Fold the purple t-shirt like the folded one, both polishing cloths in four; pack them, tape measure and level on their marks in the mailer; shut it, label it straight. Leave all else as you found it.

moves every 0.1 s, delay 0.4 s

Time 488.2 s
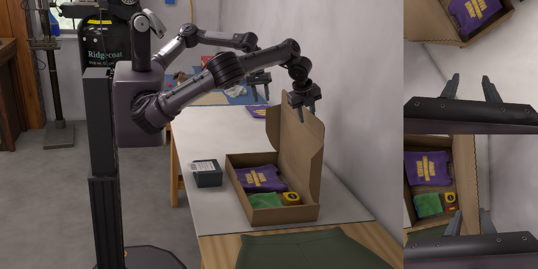C525 R605627565531593520592465517029e521566506 L581645662524596483414529543046e489575686

R485504496
R488503497500500500495
R490503498
R494502498500500501495
R497500499
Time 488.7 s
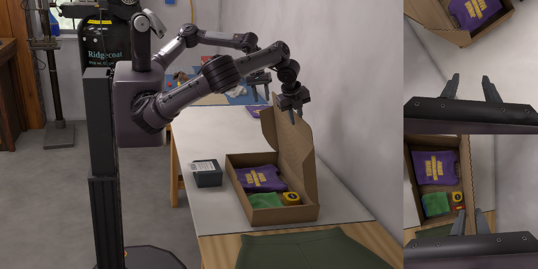C525 R596629564531593520592465517020e518567498 L581645662524596483414529543046e489575686

R498500499500500500497
hold
R499499499500500500497
hold
hold
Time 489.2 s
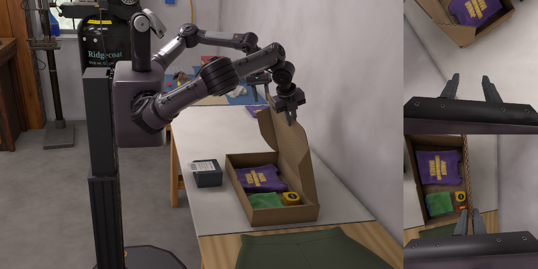C525 R593630563531593520593466516005e517567496 L581645662524596483414529543046e489575686

hold
R500500500501500495500
R502499500502500490504e496502489
R503499500503500488500
R505499501503500487500
